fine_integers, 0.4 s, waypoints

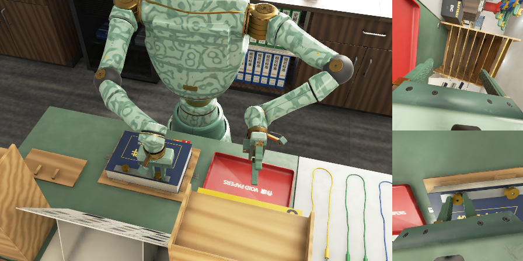R 552 -19 81, -1 0 -100, 7 -100 0, 25. L 545 303 170, 97 11 -21, 21 1 98, 110. Base. Camera 1249 269 1147, -65 -14 -75, -22 98 0
55154,-1892,8142,31372,1171,-118,2482,54480,30303,17038,13181,14475,11856,11000,0,0,0

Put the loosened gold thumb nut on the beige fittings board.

55076,-1853,8082,27365,15548,-222,32,54464,30309,17049,13178,14473,11858,11000,-1,7,2
